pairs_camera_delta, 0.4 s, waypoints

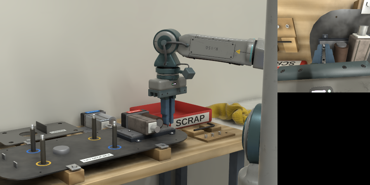R 84 78 1303, 1 98 18, -74 13 -66, 8. Camera 1192, 0 -98 -19

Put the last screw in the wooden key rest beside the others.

position x=+31 y=-22 z=+10 rotation rx=+0.2 ry=+34.6 rz=+6.5 grip=-8
